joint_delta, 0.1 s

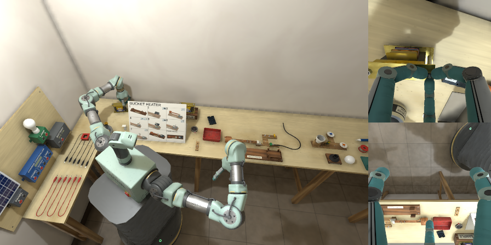R joints 154 76 -124 112 -124 145 68, 330 -437 256, 0 0 -100, 0 100 0, 142, tips 0 -82 147, 71 41 147, -71 41 147. L joints 112 72 -115 76 -116 104 -46, 455 578 77, 1 0 -100, 96 -26 1, 9, tips 0 12 133, 11 -6 133, -11 -7 133. Torso joints 263. Base. Camera -201 -574 1300, 50 40 -77, 61 -79 -2

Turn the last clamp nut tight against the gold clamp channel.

L507498488497508495323493t500498500i497502500m503502500 B500500500
